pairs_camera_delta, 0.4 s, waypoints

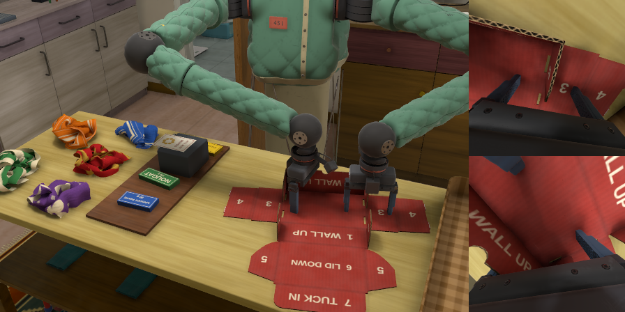R 191 113 1355, 5 85 52, -51 47 -72, 110. L 355 138 1300, 4 86 52, 98 6 -18, 100. Base. Camera 825, -4 -85 -52

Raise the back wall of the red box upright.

R: position x=+0 y=+21 z=+16 rotation rx=+3.5 ry=+0.5 rz=-1.4 | L: position x=-1 y=+2 z=-9 rotation rx=+0.1 ry=-2.6 rz=-1.5 | base forward=+0 left=+0 turn_left=+0.0
